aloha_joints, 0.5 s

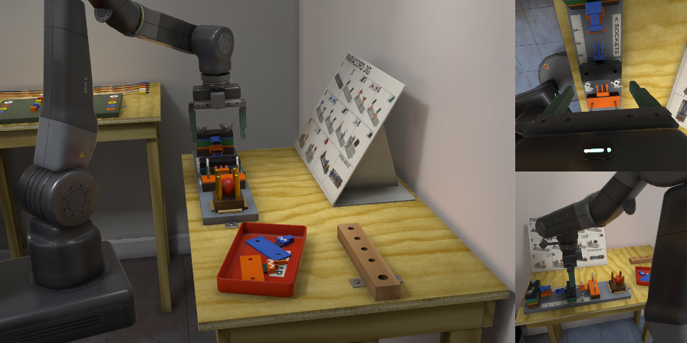R joints -29 20 91 0 69 -46, 456 144 942, 0 -1 -100, 97 -26 0, 105. Torso joints 338. Base. Camera -15 -1214 1395, 36 86 -36, 92 -40 -2
[-0.506, 0.342, 1.592, -0.006, 1.211, -0.799, 0.95, 0.338, 0.000, 0.000, 0.000]

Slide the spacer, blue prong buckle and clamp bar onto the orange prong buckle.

[-0.526, 0.407, 1.631, -0.002, 1.103, -0.779, 0.95, 0.338, 0.000, 0.000, 0.000]
